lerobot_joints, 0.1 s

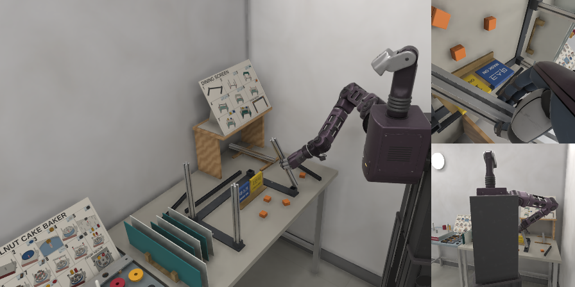R joints 38 83 -90 123 -25 -43 19, 395 -346 197, 65 -59 -48, 48 81 -34, 16, tips 3 26 103, 17 54 105, 4 55 105, -10 55 102, -21 55 92. Torso joints 842. Base. Camera 374 1130 1157, 20 -84 -50, -98 -19 -7
{"j1.pos": 37.6, "j2.pos": 83.0, "j3.pos": -90.5, "j4.pos": 123.4, "j5.pos": -25.4, "j6.pos": -42.6, "j7.pos": 19.5, "grip.pos": 20, "thumb_x.pos": 3.4, "thumb_y.pos": 26.1, "thumb_z.pos": 102.6, "index_x.pos": 16.6, "index_y.pos": 53.8, "index_z.pos": 104.8, "middle_x.pos": 4.1, "middle_y.pos": 55.2, "middle_z.pos": 104.8, "ring_x.pos": -10.1, "ring_y.pos": 55.4, "ring_z.pos": 102.4, "little_x.pos": -21.0, "little_y.pos": 55.0, "little_z.pos": 91.9, "t1.pos": 842.4, "forward.pos": 0.0, "left.pos": 0.0, "turn_left.pos": 0.0}

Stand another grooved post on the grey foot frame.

{"j1.pos": 37.0, "j2.pos": 82.6, "j3.pos": -90.5, "j4.pos": 122.8, "j5.pos": -26.8, "j6.pos": -42.9, "j7.pos": 21.3, "grip.pos": 1, "thumb_x.pos": 7.1, "thumb_y.pos": 52.9, "thumb_z.pos": 90.9, "index_x.pos": 16.8, "index_y.pos": 40.4, "index_z.pos": 99.9, "middle_x.pos": 4.0, "middle_y.pos": 46.1, "middle_z.pos": 101.0, "ring_x.pos": -9.5, "ring_y.pos": 49.2, "ring_z.pos": 100.6, "little_x.pos": -20.2, "little_y.pos": 53.6, "little_z.pos": 91.7, "t1.pos": 842.4, "forward.pos": 0.1, "left.pos": -0.1, "turn_left.pos": 0.0}
